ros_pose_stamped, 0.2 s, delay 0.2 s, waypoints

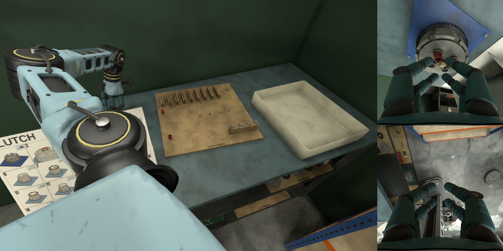R 434 -258 274, 0 0 -100, -30 -96 0, 15, tips 19 -16 131, 19 15 131, -19 16 131, -19 -16 131. L 104 709 118, -33 -7 -94, 23 -97 -1, 20, tips 18 16 130, 19 -21 131, -19 -11 131, -19 11 130. Base. Head 58 49. Camera 93 69 638, 34 56 -75, 85 -52 0
right_pose: {position: {x: 0.4337, y: -0.2583, z: 0.2737}, orientation: {x: 0.989, y: -0.150, z: 0.002, w: 0.001}}
right_gripper: {position: 0.0147}
right_thumb: {thumb_x: 0.0186, thumb_y: -0.0156, thumb_z: 0.1306}
right_index: {index_x: 0.0186, index_y: 0.0154, index_z: 0.1310}
right_middle: {middle_x: -0.0186, middle_y: 0.0158, middle_z: 0.1307}
right_ring: {ring_x: -0.0186, ring_y: -0.0156, ring_z: 0.1307}
left_pose: {position: {x: 0.1039, y: 0.7091, z: 0.1176}, orientation: {x: 0.979, y: 0.113, z: -0.168, w: 0.014}}
left_gripper: {position: 0.0205}
left_thumb: {thumb_x: 0.0185, thumb_y: 0.0158, thumb_z: 0.1302}
left_index: {index_x: 0.0186, index_y: -0.0208, index_z: 0.1307}
left_middle: {middle_x: -0.0186, middle_y: -0.0108, middle_z: 0.1305}
left_ring: {ring_x: -0.0186, ring_y: 0.0112, ring_z: 0.1302}
base: {forward: 0.0000, left: 0.0000, turn_left: 0.000}
head: {pan: 1.020, tilt: 0.850}

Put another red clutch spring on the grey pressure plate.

right_pose: {position: {x: 0.4341, y: -0.2590, z: 0.2734}, orientation: {x: 0.989, y: -0.150, z: 0.002, w: 0.001}}
right_thumb: {thumb_x: 0.0186, thumb_y: -0.0156, thumb_z: 0.1304}
right_index: {index_x: 0.0186, index_y: 0.0152, index_z: 0.1309}
right_ring: {ring_x: -0.0186, ring_y: -0.0153, ring_z: 0.1303}
left_pose: {position: {x: 0.2068, y: 0.6692, z: 0.1199}, orientation: {x: 0.959, y: 0.203, z: -0.193, w: 0.050}}
left_gripper: {position: 0.0265}
left_thumb: {thumb_x: 0.0185, thumb_y: 0.0219, thumb_z: 0.1303}
left_index: {index_x: 0.0186, index_y: -0.0218, index_z: 0.1317}
left_middle: {middle_x: -0.0186, middle_y: -0.0201, middle_z: 0.1305}
left_ring: {ring_x: -0.0186, ring_y: 0.0196, ring_z: 0.1302}
base: {forward: 0.0000, left: 0.0000, turn_left: -0.001}
head: {pan: 1.019, tilt: 0.850}
